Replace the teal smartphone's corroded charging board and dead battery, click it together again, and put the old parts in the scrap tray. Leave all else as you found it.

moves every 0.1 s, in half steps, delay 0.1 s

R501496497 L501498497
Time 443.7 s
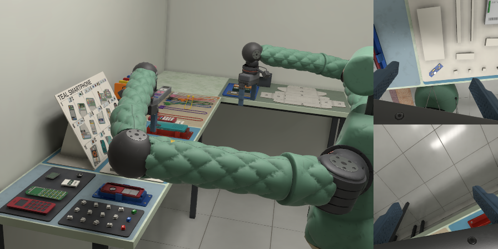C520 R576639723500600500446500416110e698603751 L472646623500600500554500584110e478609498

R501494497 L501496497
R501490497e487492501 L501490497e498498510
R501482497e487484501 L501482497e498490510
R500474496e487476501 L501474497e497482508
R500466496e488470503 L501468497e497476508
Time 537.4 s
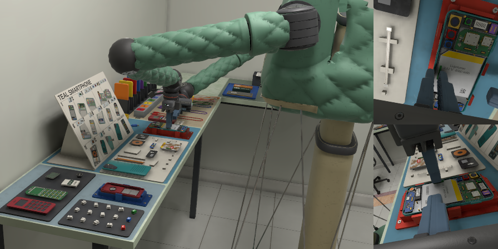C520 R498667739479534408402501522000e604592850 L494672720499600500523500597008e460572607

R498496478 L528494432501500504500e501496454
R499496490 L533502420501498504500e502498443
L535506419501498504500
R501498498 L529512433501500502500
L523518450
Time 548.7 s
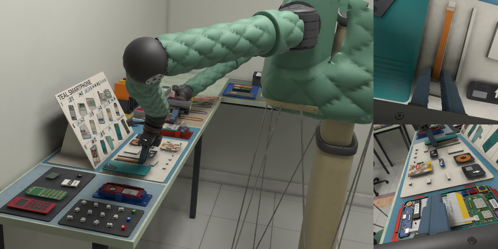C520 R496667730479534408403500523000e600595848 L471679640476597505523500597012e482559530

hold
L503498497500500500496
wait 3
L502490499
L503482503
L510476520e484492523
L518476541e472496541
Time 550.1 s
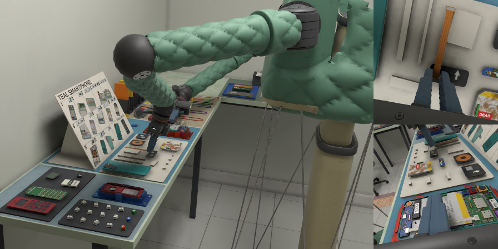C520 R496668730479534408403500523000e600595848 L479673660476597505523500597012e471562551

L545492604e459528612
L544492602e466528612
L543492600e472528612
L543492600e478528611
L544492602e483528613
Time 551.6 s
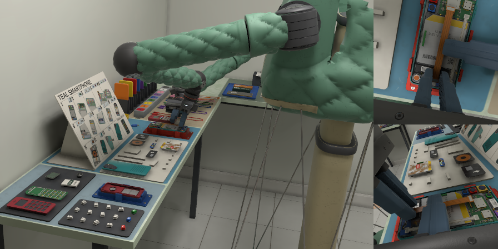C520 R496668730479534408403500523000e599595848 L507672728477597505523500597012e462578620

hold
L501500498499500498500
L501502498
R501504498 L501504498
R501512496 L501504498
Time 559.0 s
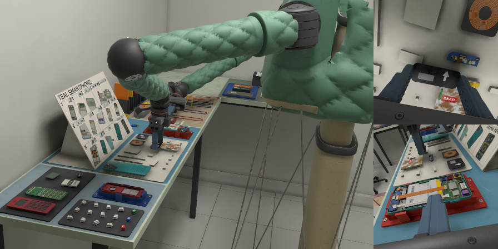C520 R491668745479534408403500523000e602593850 L484674674500600500522500598069e467565562

L547490599e477526609
L550490600e480522610
L547492597
L545492599
L545490599e497526611
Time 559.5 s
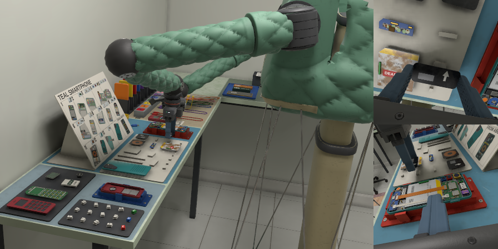C520 R490668745479534408403500522000e602593850 L496672700500600499522501598069e461570589

L544492595e499516613
L538496581
L532500566
L522502539500502500500
L512504521
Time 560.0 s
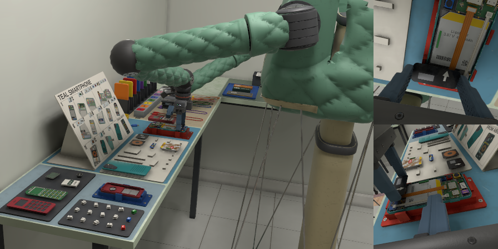C520 R491668745479534408403500522000e602593850 L506672724500600499522501598069e461575614

L506502507
hold
hold
hold
hold
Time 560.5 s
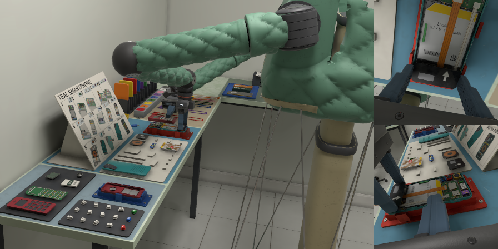C520 R491668745479534408403500523000e602593850 L508672727500600499523501597069e462577617

L502502499
L502504499500498500500
L501506498
L501504498
L501508498
L501510498
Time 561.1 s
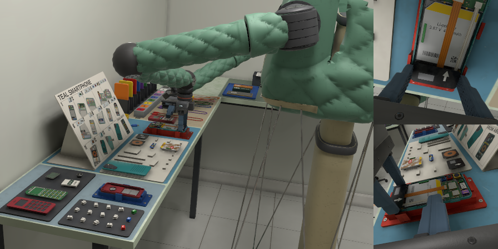C520 R491668745479534408403500523000e602593850 L508674727500600499522501598069e462578618

L501514496
L501520496
L501526496
L501530496
hold
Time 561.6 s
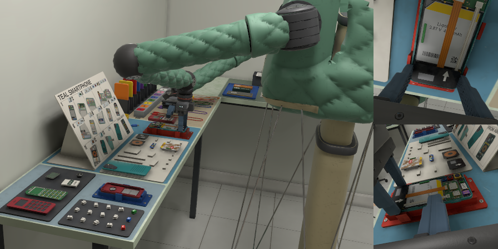C520 R491667745479534408403500523000e602593850 L508674727500600500522500598069e462579617

hold
L501522496e503508510
L501514498
L501508498
L501504498498500501510
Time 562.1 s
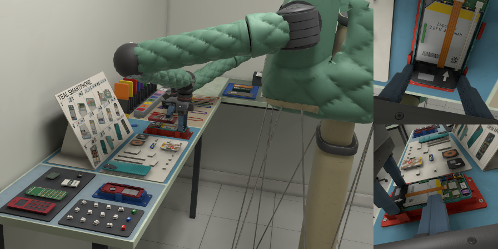C520 R490668745479534408403500523000e602593849 L508674727500600500522500598069e462578617

L501502498498500501508
hold
L503498497500500500500
hold
hold
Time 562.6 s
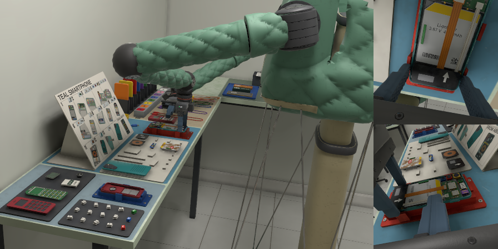C520 R490668745479534408403500523000e602593850 L508675727500600500522500598078e462578617

hold
L503496497500500500490
L503494497500500500490
L503500497500500500490
L503508497
L503514497
L503522495
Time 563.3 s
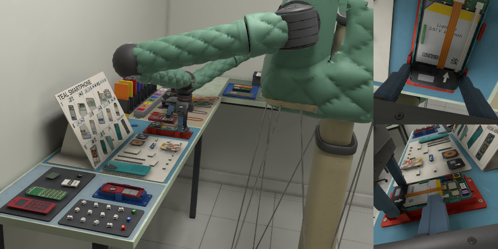C520 R491667745479534408403500523000e602593850 L508675727500600500522500598077e462578617

L503528495
L503534495
hold
hold
L503524495
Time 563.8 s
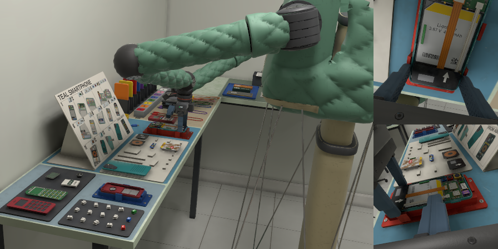C520 R491668745479534408403500523000e602593849 L508675727500600500522500598077e462579617

L503514497e503508510
L503506497e500500508
L503500497498500501510
hold
hold
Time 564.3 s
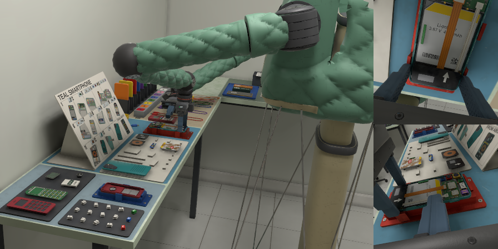C520 R490668745479534408403500523000e602593850 L508675727500600500522500598077e462578618

L503500497500500500500
hold
L503500497500500500490
hold
hold
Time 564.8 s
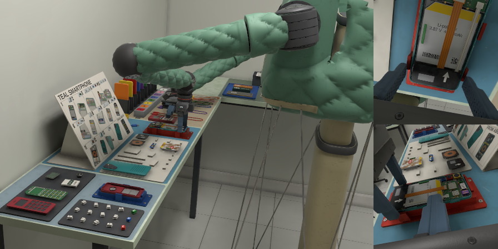C520 R491668745479534408403500523000e602593850 L508675727500600500522500598078e462578617

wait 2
R493498498 L501490498
R483498499 L499482496498504501500
R470498498 L494478495498510501500
R462498498 L488480493500516500490
R466496499e461510488 L476486488501522502490
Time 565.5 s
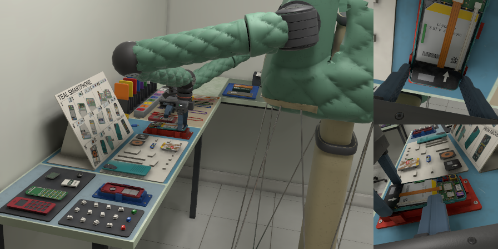C520 R487668745479534408403500523000e599594849 L508673727500600499525501597078e462576617

R475496501 L469490486501530504490
L468496484503536503489
R499498498 L466498483503538503500e494476487
L471498486501532502500e495480489
L485496492e498490501
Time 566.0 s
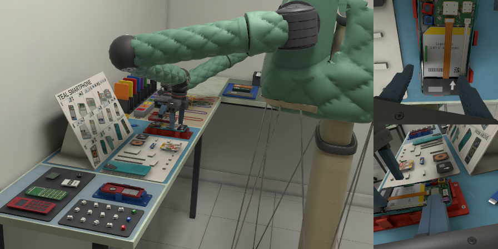C520 R482668746479534408403500522000e595594848 L500671724498600501550500587059e460570613

R501498498 L499498496500504500500
hold
L501498498
R501496498 L494498493500508500500
L485498490501520502500
